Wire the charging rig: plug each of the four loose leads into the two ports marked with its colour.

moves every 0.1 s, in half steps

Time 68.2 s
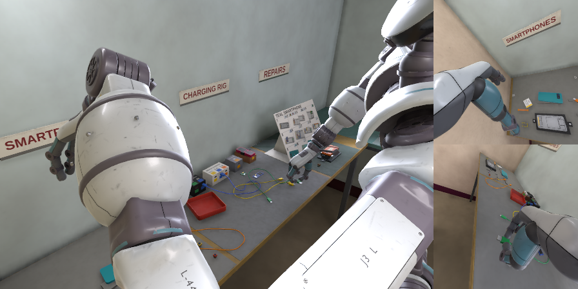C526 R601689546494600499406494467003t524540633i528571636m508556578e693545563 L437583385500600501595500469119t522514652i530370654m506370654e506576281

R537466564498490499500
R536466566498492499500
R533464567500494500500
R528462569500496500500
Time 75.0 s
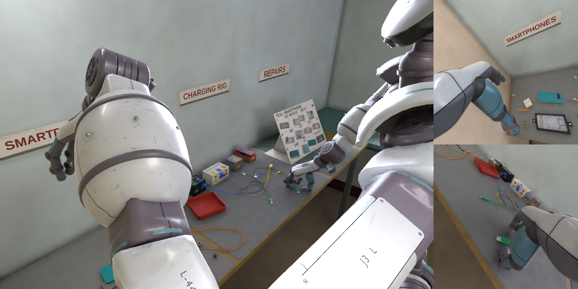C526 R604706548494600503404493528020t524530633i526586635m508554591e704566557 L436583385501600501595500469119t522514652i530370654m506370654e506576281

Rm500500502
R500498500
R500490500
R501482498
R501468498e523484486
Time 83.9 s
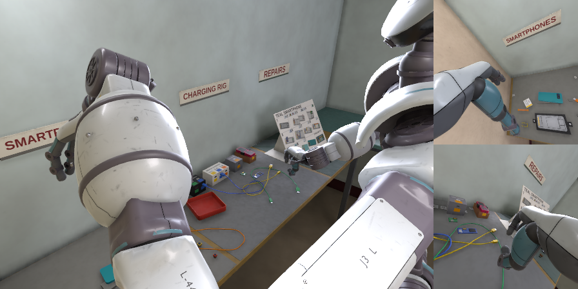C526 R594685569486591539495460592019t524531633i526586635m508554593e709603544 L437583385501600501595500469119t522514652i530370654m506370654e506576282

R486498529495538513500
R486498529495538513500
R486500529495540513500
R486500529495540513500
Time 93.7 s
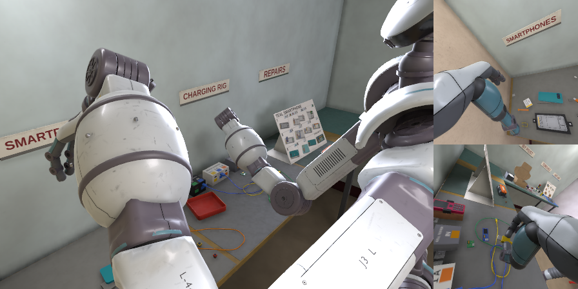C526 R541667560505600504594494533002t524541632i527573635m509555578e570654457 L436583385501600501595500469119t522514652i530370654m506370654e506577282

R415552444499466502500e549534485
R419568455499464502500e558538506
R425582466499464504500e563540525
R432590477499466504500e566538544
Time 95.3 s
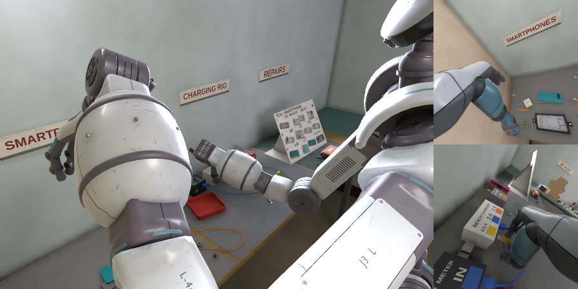C526 R510696553502600506574495567002t524541632i527573635m509555578e588663476 L436583385501600501595500469119t522514652i530370654m506370654e506576282

R489502511e501494524
R491500512e497494518
R492498510
hold
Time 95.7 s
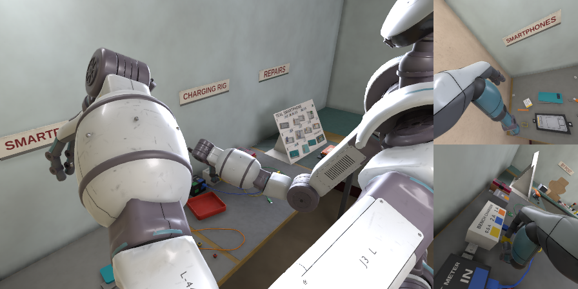C526 R509696554502600505575495566002t524541632i527573635m509555578e588662480 L437583385501600501595500469119t522514652i530370654m506370654e506577282

hold
hold
R496502505
hold
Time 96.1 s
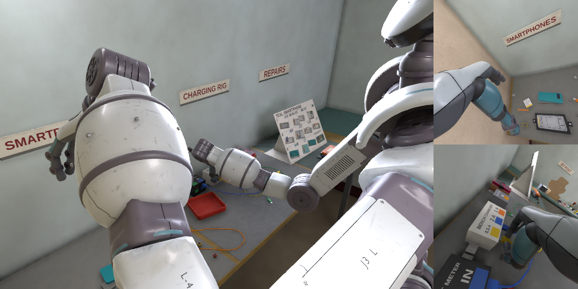C526 R509696554502600506575495566002t524541632i527573635m509555578e588662480 L437583385501600501595500469119t522514652i530370654m506370654e506576282

hold
R496500505
hold
R495500507
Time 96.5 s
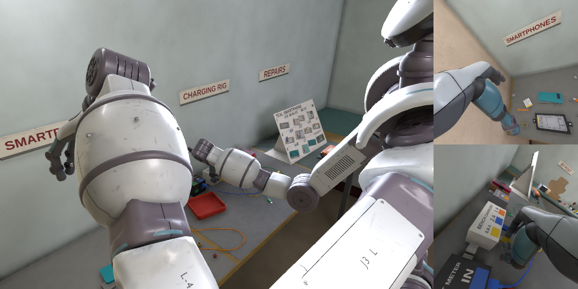C526 R509696554502600506575495566002t524541632i527573635m509555578e587662480 L437583385501600501595500469119t522514652i530370654m506370654e506576282

R497504507
hold
R497506507
hold
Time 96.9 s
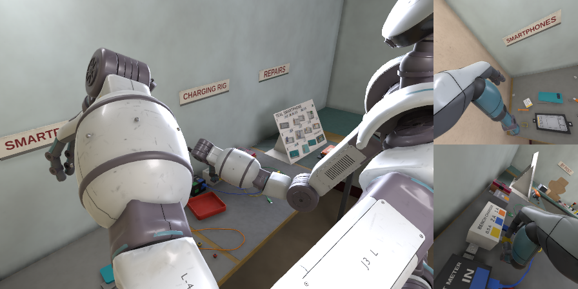C526 R508696555502600506575495566002t524541632i527573635m509555578e587661480 L437583385501600501595500469119t522514652i530370654m506370654e506576282

R495504507
hold
hold
hold
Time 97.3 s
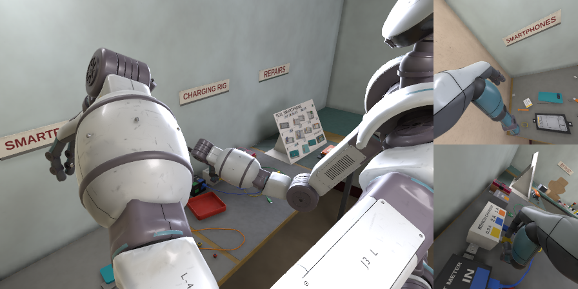C526 R508696555502600506575495566002t523542632i527573635m509555578e587661480 L437583385501600501595500469119t522514652i530370654m506370654e506577282

R494504509
R493504512
R490504513
R488506514
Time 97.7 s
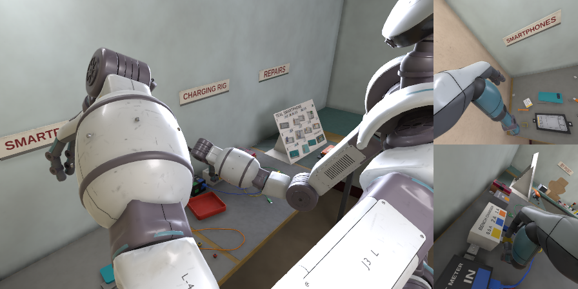C526 R508695555502600506575495566002t522542632i527573635m509555578e587661480 L437583385500600501595500469119t522514652i530370654m506370654e506576282

R487508516
R487508516
hold
hold
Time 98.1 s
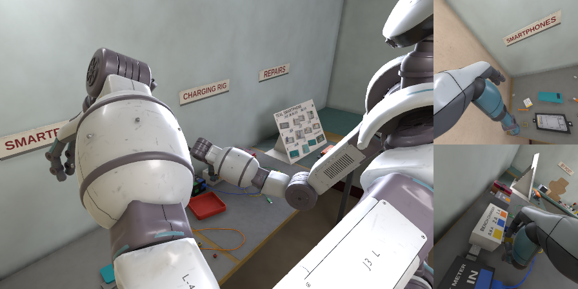C526 R507695556502600506575495566001t520542631i527573635m509555578e586660481 L437583385500600501595500469119t522514652i530370654m506370654e506577282

hold
Rt505507499i502492497
Rt505505499i501493497
R498510506t505504500i501494498
R504510500t504503500i501495498
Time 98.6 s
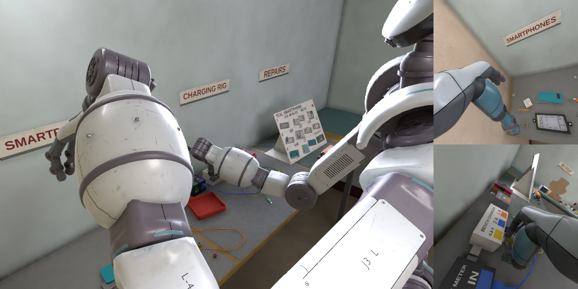C526 R507695556501600506574495567002t521542632i527573635m509555578e586660481 L437583385501600501595500469119t522514652i530370654m506370654e506576282

R509510493t503503500i501496499
R513510490496500499500m500500501
R515512489t502503499i500497499m500500502
R518512488494502498500m500500503
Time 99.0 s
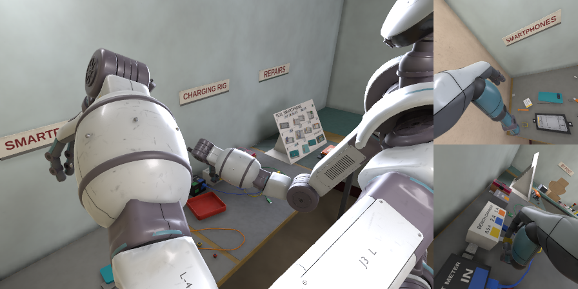C526 R509696554502600505574495567003t523540633i527573635m509555580e588662480 L436583385501600501595500469119t522514652i530370654m506370654e506577282

R517508490t501503499m500500503
R514500491496502500500t501503499m500499503
R515504489
R513504490498502499500m500500502e502504484
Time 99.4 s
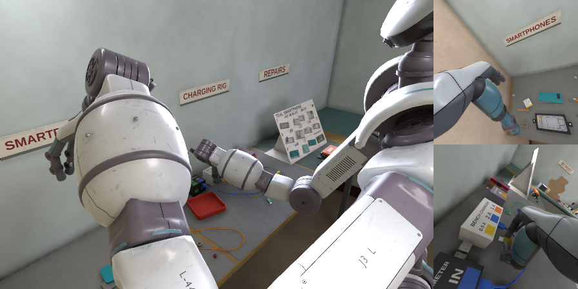C526 R512697552503600503575496566003t523540633i527573635m509554583e590663478 L436583385501600501595500469119t522514652i530370654m506370654e506577282

R507504492e498502484
hold
hold
hold
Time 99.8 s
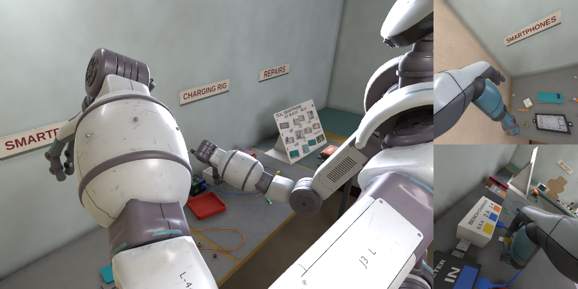C526 R513697551503600503575496566003t523540633i527573635m509555584e589664476 L436583385501600501595500469119t522514652i530370654m506370654e506576282

Rm500500501
R502500501t501503499
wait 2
R498496499
R496492499t501506498i501495498e490496492
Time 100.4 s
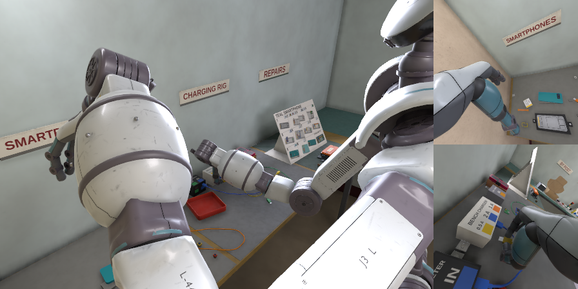C526 R513696551503600503575496566003t523540633i527573635m508555585e589663476 L436583385501600501595500469119t522514652i530370654m506370654e506576282

R496492500t502509496i502492496m500500499
R494498504t502512495i502489495m500500497
R493502506m500500496
R490502509m500500496e493494517
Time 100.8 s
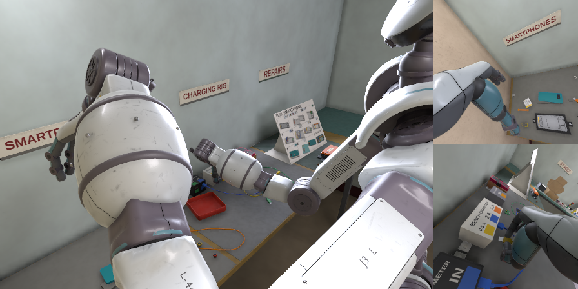C526 R511696552503600503575496566002t523541632i527573635m509555581e588663476 L436583385501600501595500469119t522514652i530370654m506370654e506576282

R490500509m500501497e494494519
R491500512e494494519
R491498507500500500500e495494513
R493500506e496494511
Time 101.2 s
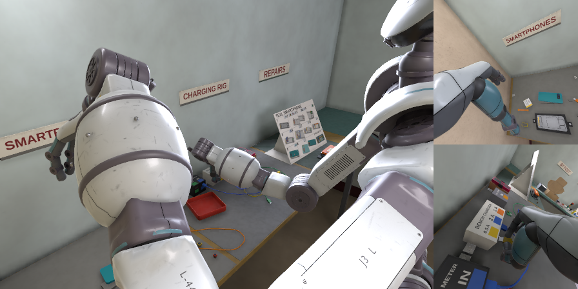C526 R510696554504600503575495566002t523542633i527573636m509556579e587661479 L437583385501600501595500469119t522514652i530370654m506370654e506576282

R497500503e498498506
hold
R500500500
hold
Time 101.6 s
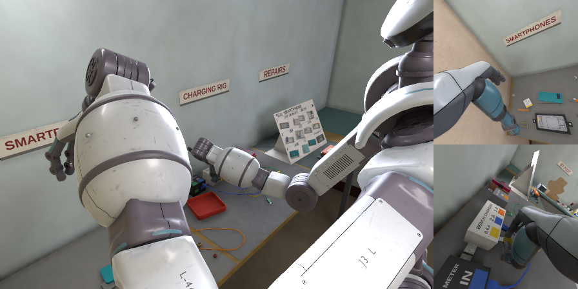C526 R509696554504600503575495566002t523542632i527573636m509556579e586661480 L436583385501600501595500469119t522514652i530370654m506370654e506577282

hold
hold
hold
Rt502507497i501494496m500499503
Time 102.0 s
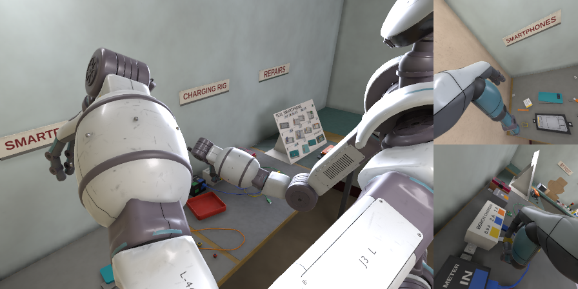C526 R509696554504600503575496566002t523542632i527573636m509556579e586661480 L436583385501600501595500469119t522514652i530370654m506370654e506576282

Rt502500500i500501499m500498509
Rt501496501i499506500m500500509
Rt501496501i499506500m500500508
Rt500496501i499505500m500500503
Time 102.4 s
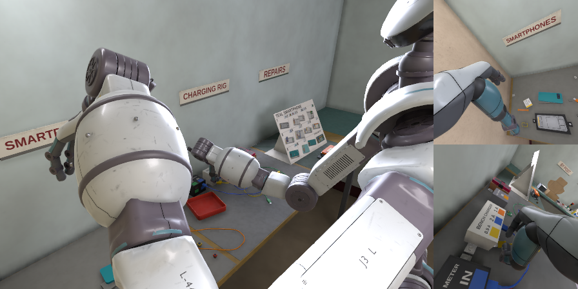C526 R509696554504600503575496566008t524538633i526579635m509555590e586661480 L436583385501600501595500469119t522514652i530370654m506370654e506576282

Rt500498500i500502500m500500503
Rm500500502
Ri500499500m500500502
R500498500t500501500
R501496498
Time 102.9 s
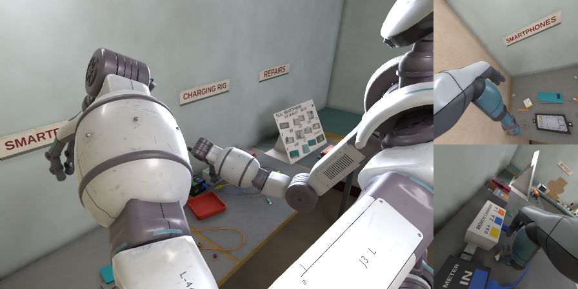C526 R509696554504600503575495566010t524536633i526580635m509554592e586661480 L436583385501600501595500469119t522514652i530370654m506370654e506576282

R506498496
R510500491e502506484
R513502490500502500500e504506478
R509502488e503506482
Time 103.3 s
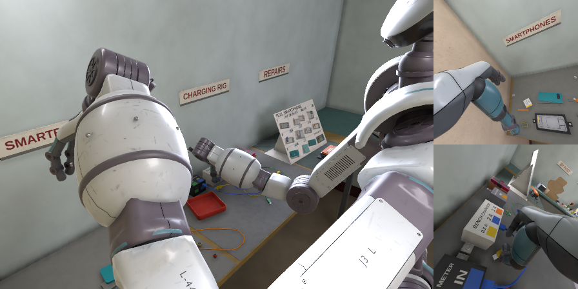C526 R511696553503600502575496565009t524537633i526579635m509554593e587662477 L437583386501600501595500469119t522514652i530370654m506370654e506577282

Re503504493
hold
hold
hold
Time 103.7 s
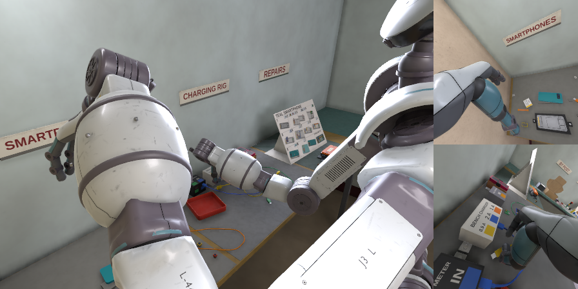C526 R511696552503600503576496565009t524537633i526579635m509554593e587662476 L436583385501600501595500469119t522514652i530370654m506370654e506577282

Rt500499500i500501500
R500500500500496500500t500498500
R501498498500490500500i500501500e517506511
R499498497502482501500i500501500e527510513
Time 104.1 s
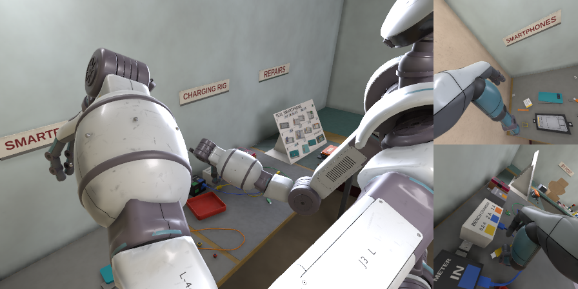C526 R511695552504600503573495568011t524536633i526580635m509555593e589663477 L436583385501600501595500469119t522514652i530370654m506370654e506577282

R500500496503474499500
R499500493501468498500
R498500495500462500500e550518520
R498498495502460501500
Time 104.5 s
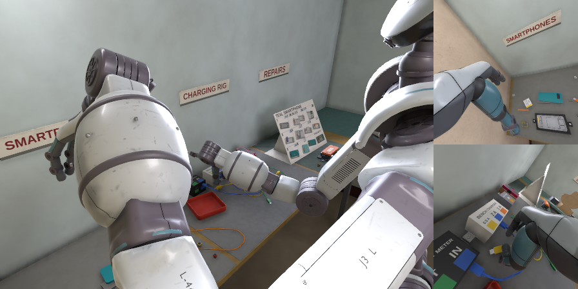C526 R511695551503600505555494584011t524536633i526581635m509555593e596666480 L436583385501600501595500469119t522514652i530370654m506370654e506576282

R498500495502458501500
R499500493500460500500e553516517
R498498495500460500500
R498498495500460500500
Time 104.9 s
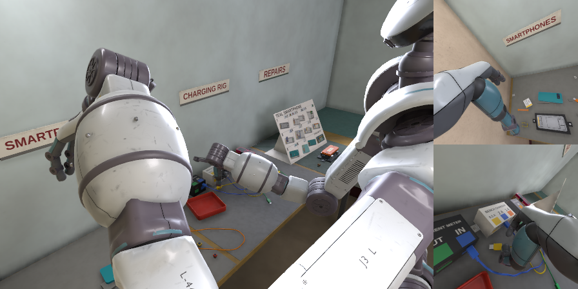C526 R511695550503600507529493595011t524536633i526581635m509555593e607669484 L437583385501600501595500469119t522514652i530370654m506370654e506577282

R496498494502460501500
R498500495502464501500
R500500496502468501500
R499498497500478500500e533500526
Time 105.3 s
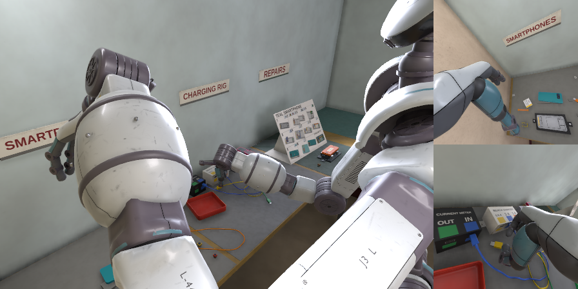C526 R510695549501600508507492599011t524536633i526581635m509555593e616671487 L437583385501600501595500469119t522514652i530370654m506370654e506577282

R499500497499486502500e525496529
R497498501499494502500
R500500500
R500500500
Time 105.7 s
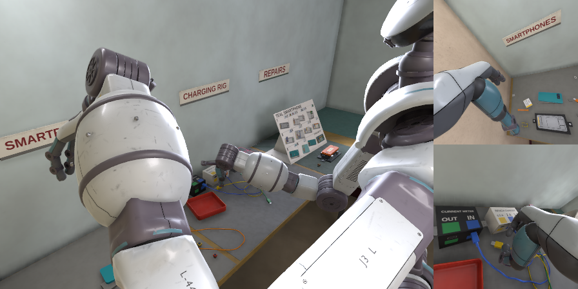C526 R510695549500600508501492600011t524536633i526581635m509555593e619670491 L437583386501600501595500469119t522514652i530370654m506370654e506576282

hold
hold
Re506494522
Re514482555
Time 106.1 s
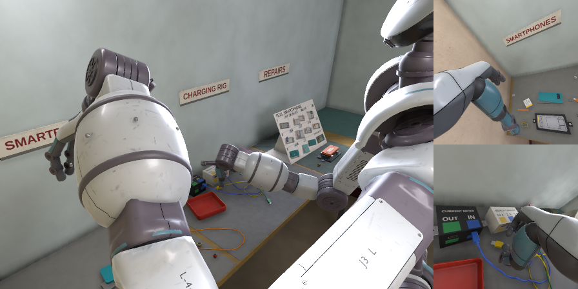C526 R510695549500600508501492600011t524536633i526581635m509555593e619670492 L436583385501600501595500469119t522514652i530370654m506370654e506576282

Re519472581
R500500500e519466587
Re515462586
R498498499e512458582
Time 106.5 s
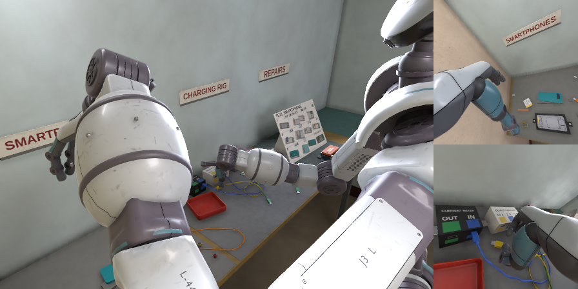C526 R510695549500600509501491600011t524536633i526581635m509555593e623664509 L437583386501600501595500469119t522514652i530370654m506370654e506577282

Re509454581
Re506452578
R501502498e503450574
Re500448571
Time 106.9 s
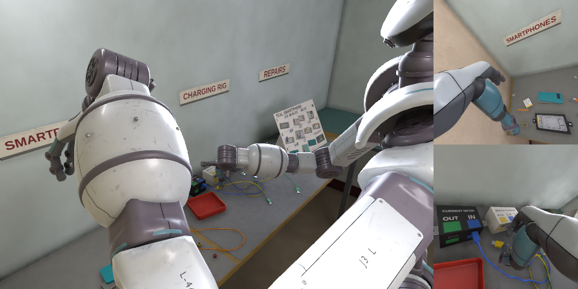C526 R510695549500600509501491600011t524536633i526581635m509555593e624654524 L436583385501600501595500469119t522514652i530370654m506370654e506577282

Re497444568
Re494442564
Re491442561
Re490442556
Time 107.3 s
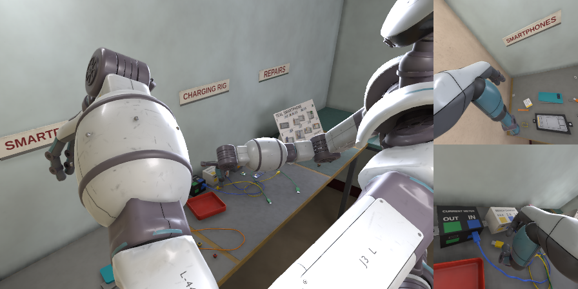C526 R510695549500600509502491600011t524536633i526581635m509555593e623643537 L436583385501600501595500469119t522514652i530370654m506370654e506576282

R498500499496498499500e487440553
Re484438550
Re481438546
Re483440543
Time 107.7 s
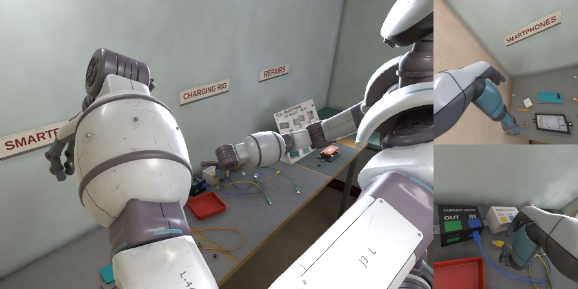C526 R510695549501600508501492600011t524536633i526581635m509555593e620631547 L437583385501600501595500469119t522514652i530370654m506370654e506577282

R498498499e480438539
R499498497e477438536
Re476438533
Re475438529
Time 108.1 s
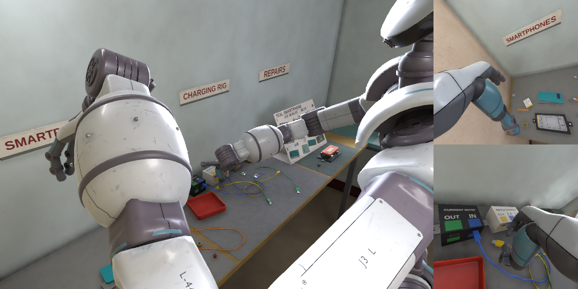C526 R510695549500600508501492600011t524536633i526581635m509555593e615619554 L436583385501600501595500469119t522514652i530370654m506370654e506577282

Re473436526
Re471438523
Re478456517
hold
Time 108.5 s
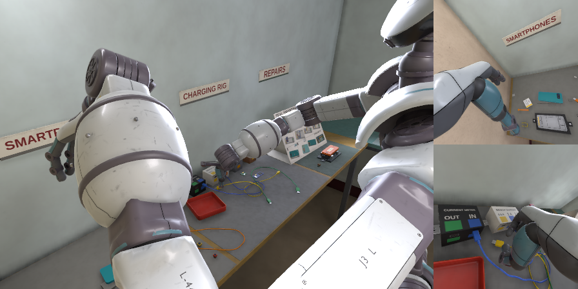C526 R510695549500600508501492600011t524536633i526581635m509555593e610607559 L436583385501600501595500469119t522514652i530370654m506370654e506577282

hold
hold
R500500500
hold
R500502500
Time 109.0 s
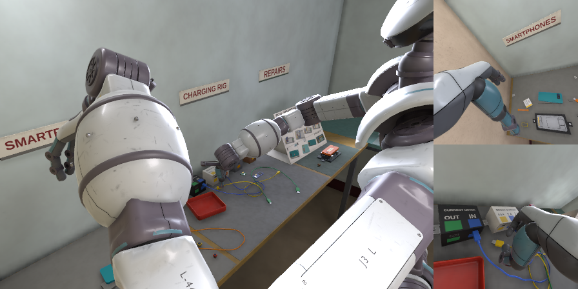C526 R510695549501600508501492600011t524536633i526581635m509555593e610607559 L437583385501600501595500469119t522514652i530370654m506370654e506577282

R499506504502502501500
R500514506502504501500
R499522508503504499500
R499524508503504499500
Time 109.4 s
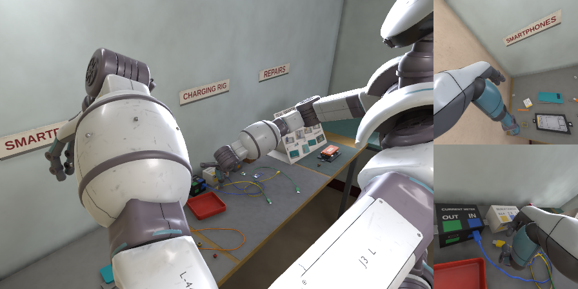C526 R510697550501600509503491600011t524536633i526581635m509555593e609608558 L437583385501600501595500469119t522514652i530370654m506370654e506577282

R500524506
R501522503
R499522502
R497520501
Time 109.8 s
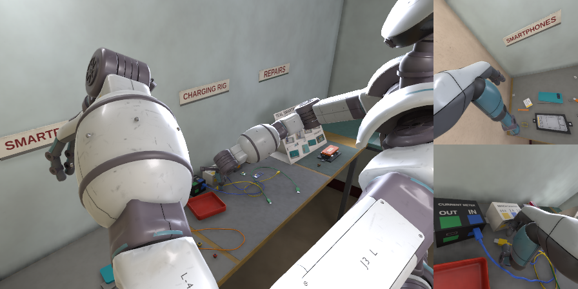C526 R510701550501599510504490599011t524536633i526581635m509555593e609611557 L437583385501600501595500469119t522514652i530370654m506370654e506577282

R497514503
hold
R496510505496498499500
hold
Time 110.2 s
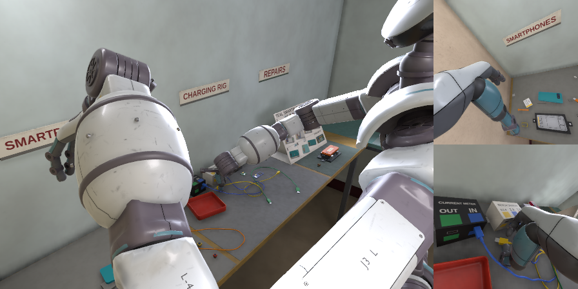C526 R510702550500599512505488599011t524536633i526581635m509555593e608611556 L437583385501600501595500469119t522514652i530370654m506370654e506577282

hold
R500508500t500496500i499504500e499492502
R504508495t500492500i499509499
R505510493t500492501i499511499
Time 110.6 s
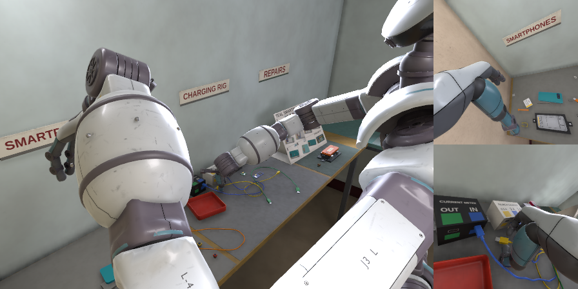C526 R510702550500599512505488599015t524533633i526583635m509555593e608611556 L437583385501600501595500469119t522514652i530370654m506370654e506576282

R507512494t500495500i499509500
R507512499i499507501
R506512502
Ri499502500
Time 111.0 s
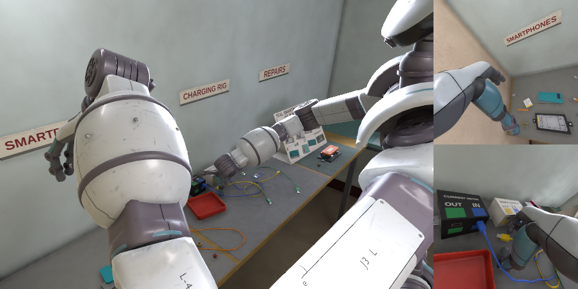C526 R510704548501599511503489599026t524527633i525593635m509555593e608611556 L436583385501600501595500470119t522514652i530370654m506370654e506576281

Ri499500500
hold
Ri500499500
R506506507i500499500
R504506506i500499500
R502506501i500499501
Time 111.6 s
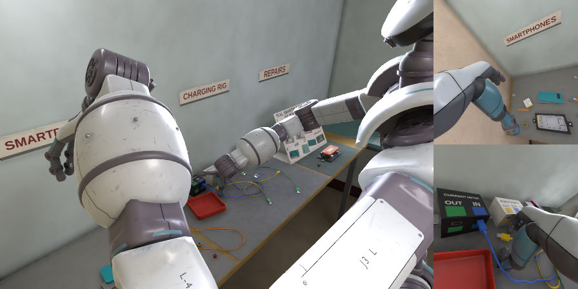C526 R510704548501599511503489599025t524527633i525591635m509555593e608612556 L436583385501600501595500469119t522514652i530370654m506370654e506576282

R501506498
R502506494i499499500
R505504493
R510506491i500499500
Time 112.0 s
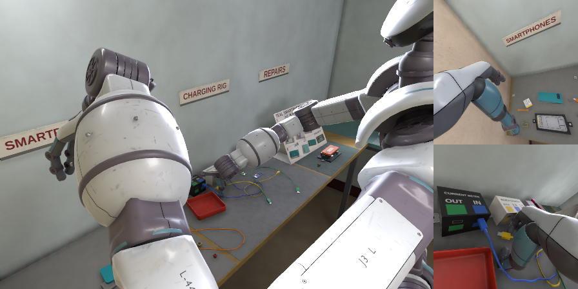C526 R511705547501599510504490599024t524527633i525590635m509555593e608612555 L436583386501600501595500469119t522514652i530370654m506370654e506576282

R512506492
R514506491
R516506491
R516506493
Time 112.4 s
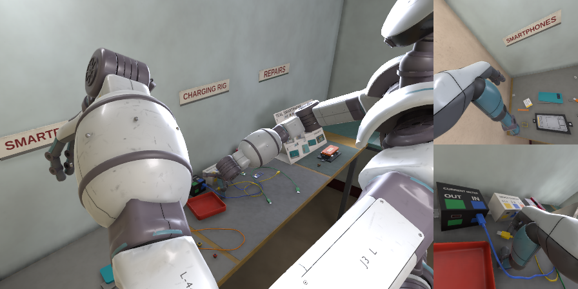C526 R513705545501600510504490599023t525528632i525589636m509555593e609613555 L436583385501600501595500469119t522514652i530370654m506370654e506576282

R513506494
Ri500500499
Rt499498502
hold
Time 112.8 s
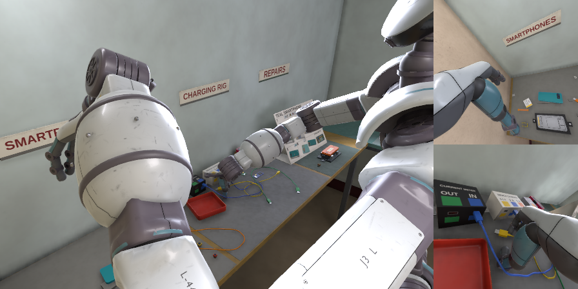C526 R515706545501600509504491599023t525528632i525589635m509555593e610613556 L437583385501600501595500469119t522514652i530370654m506370654e506576282

Rt498497502
hold
hold
R500506500500494500500
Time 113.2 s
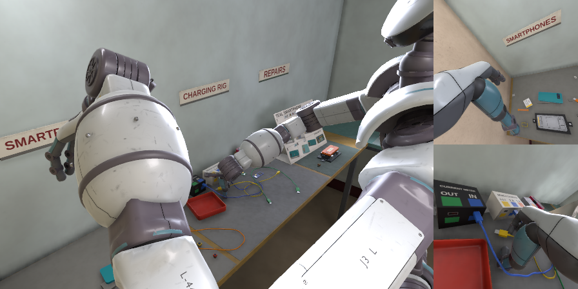C526 R514705545501600509504491599023t525528633i525589635m509555593e611613556 L437583385501600501595500469119t522514652i530370654m506370654e506576282

R498504499500488500500t498496502
R497502501500482500500e506486511
R495502502500478500500
R494502504500478500500
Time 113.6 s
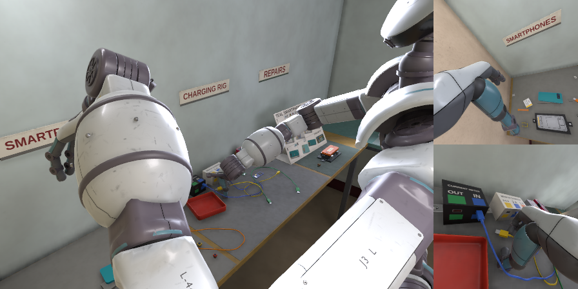C526 R514705545500600509496491600024t524527634i525589635m509555593e612611558 L437583385501600501595500469119t522514652i530370654m506370654e506577282

R493504506500482500500
R494506509500488500500
R496506511
R496508511
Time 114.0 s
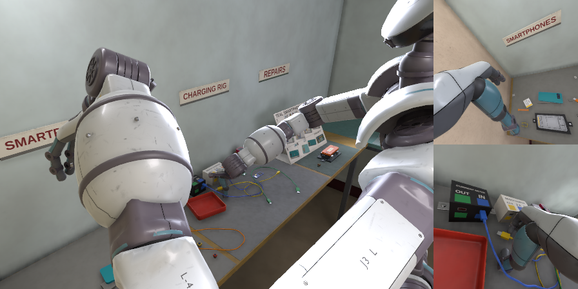C526 R512705546499600508485492599026t523525634i525589635m509555593e614609559 L437583385501600501595500469119t522514652i530370654m506370654e506577282

R496508509t501501500
hold
R500508506t502501500
Rt502501500
